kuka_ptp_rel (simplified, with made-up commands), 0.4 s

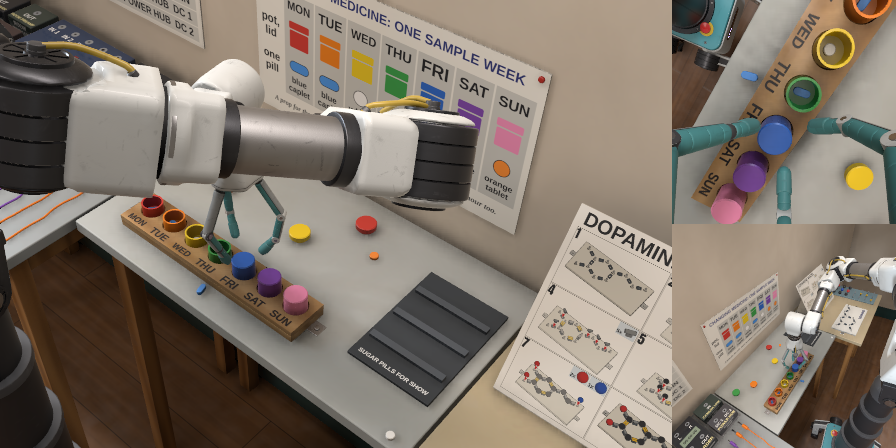R joints 69 47 -106 128 58 -75 95, 396 -129 870, 1 0 -100, 99 -12 1, 53, tips 0 -33 199, 28 17 199, -29 17 199. Torso joints 489. Base. Camera -352 -718 1805, 64 36 -68, 51 -86 2

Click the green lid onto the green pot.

PTP_REL {A1 2.46, A2 -12.42, A3 2.76, A4 -13.98, A5 6.96, A6 -0.01, A7 -1.95}
GRIP(55.3)
SET_middle({middle_x -0.3, middle_y 0.0, middle_z 1.0})
